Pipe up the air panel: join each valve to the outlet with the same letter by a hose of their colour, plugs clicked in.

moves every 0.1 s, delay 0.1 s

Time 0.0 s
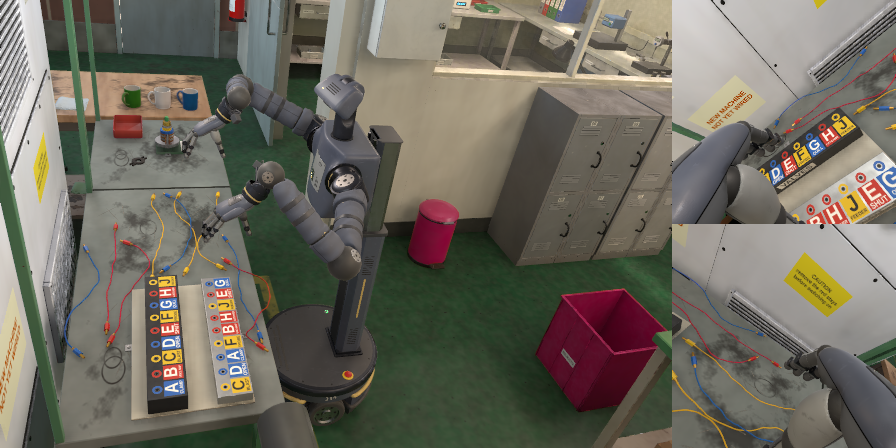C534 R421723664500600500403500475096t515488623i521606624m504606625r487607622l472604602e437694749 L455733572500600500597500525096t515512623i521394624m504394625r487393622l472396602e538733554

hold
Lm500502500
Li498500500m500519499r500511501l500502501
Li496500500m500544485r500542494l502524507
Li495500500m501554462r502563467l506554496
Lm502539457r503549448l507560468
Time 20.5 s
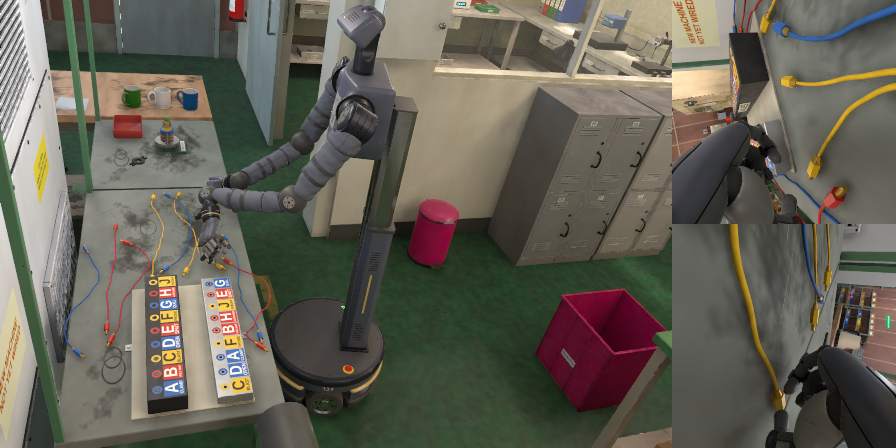C534 R420809743501564577401511493012t517527606i517565608m506543574r490540566l479539559e500748760 L443800627569564466551489585023t516479607i517427607m506456575r490460566l479461560e498744645

Ri500501500
hold
R500501500
R500503500
R500503500
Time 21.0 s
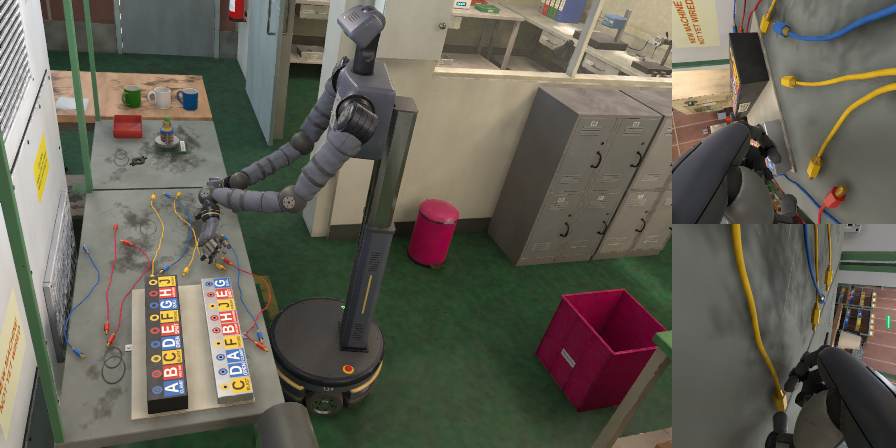C534 R420809744501564577401511493013t517527606i517567608m506543574r490540566l478539559e500748760 L443800627569564466551489585023t516479607i517427607m506456575r490460566l479461560e498744645

R500504500
R500504500
R500504499
R501506499
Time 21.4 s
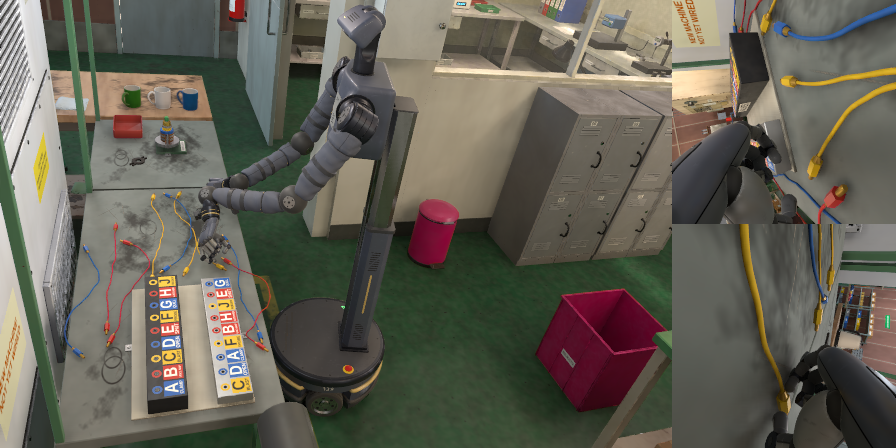C534 R420810744501564577401511493012t517527606i517566607m506543574r490540566l478539559e499748759 L443800627569564466551489585023t516479607i517427607m506456575r490460566l479461560e498744645

R500500500
hold
R500500500
R501500500500500500500
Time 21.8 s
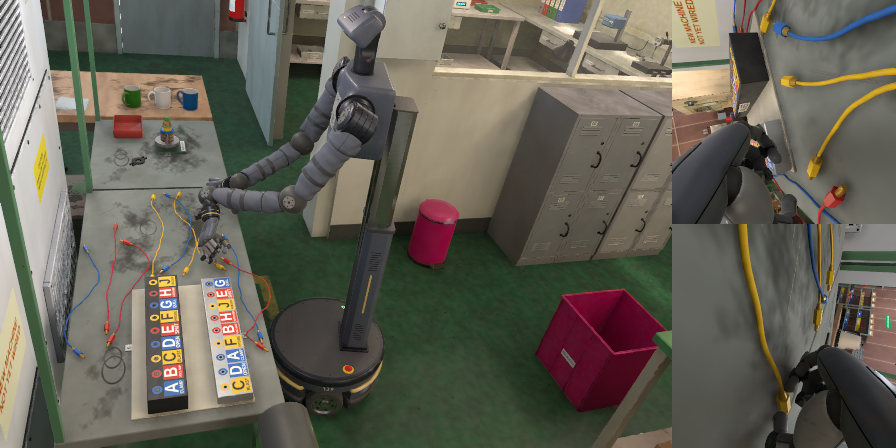C534 R420810744501564577401511492012t517527606i517566608m506543574r490540566l478539559e500748759 L443800628569564466551489585023t516479607i517427607m506456575r490460566l479461560e498744645

hold
hold
L500509500500501500500t501495500i501505501
L500517500500502500500
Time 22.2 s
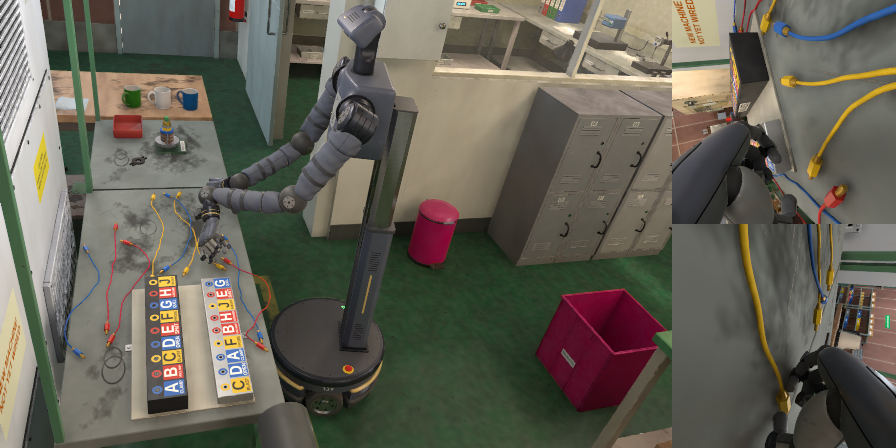C534 R420810744501564577401511492013t517527606i517567608m506543574r490540566l478539559e500748759 L443800627569564466552489585023t516479607i517427607m506456575r490460566l479461560e498744645

L499516500500502500500i500505500
L499512500t500498500i500504500
L500509500500501501500
L500507500t500498500
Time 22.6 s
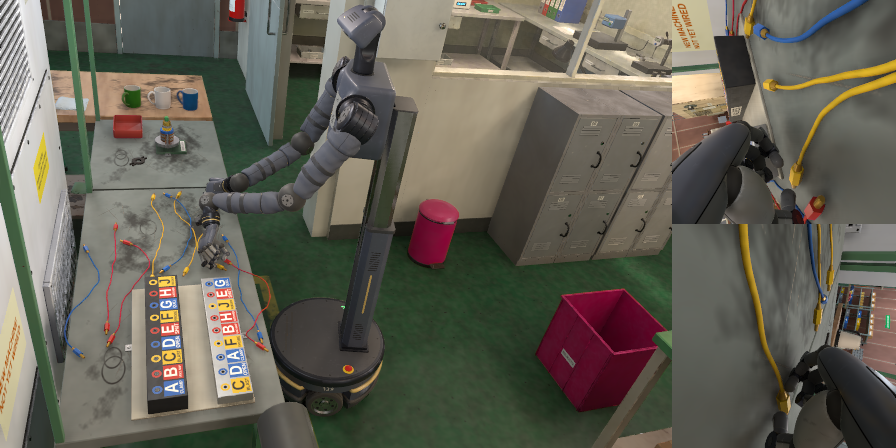C534 R420810744501564577401511492013t517527606i517567608m506543574r490540566l478539559e500748759 L443807627568564464554489584014t517474607i517434608m506457575r490460566l479461560e496743648

L500507500t500501499i500502499
L499506500t500496498i501506497m500500498r500500498l500500498
L497504496t500500499i500502499m501500500r500500499l500500499
L495503492t501496499i501504499m500500498r500500498l500500499
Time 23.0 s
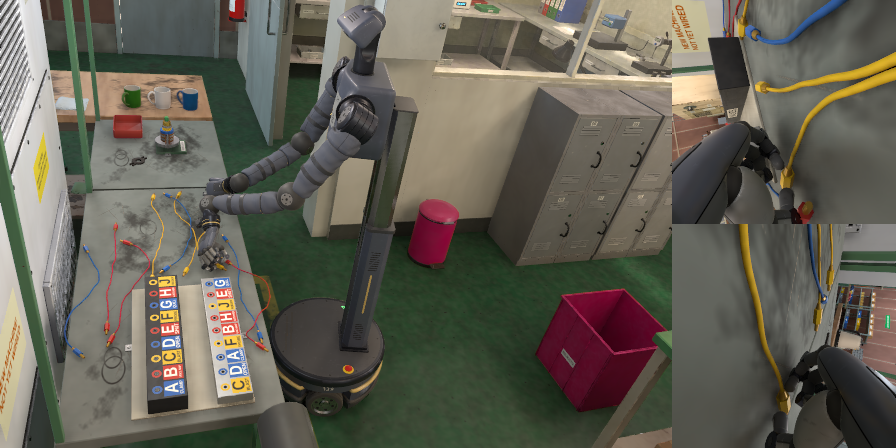C534 R420810744501564577401511492013t517527606i517567608m506543574r490540566l478539559e500748759 L443809627568564464554490584010t516472605i518437606m506457573r490460565l479461559e496743648

L494502490t501499501i499497502m500500501r500500501l500500501
L494501490t502499501i499497501
L493501491
L494501492i500499500
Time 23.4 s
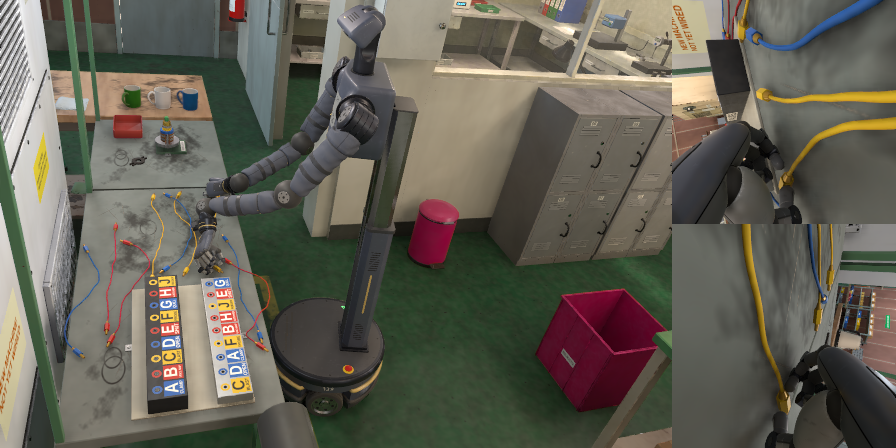C534 R420810744501564577401511492013t517527606i517567608m506543574r490540566l478539559e500748759 L440810623568564464554490584010t517471606i518436608m506457574r490460566l478461559e493741648

L496500495
hold
hold
Lt500501501
R500501500t500504500i500496500 L500501500t500500501i500504500
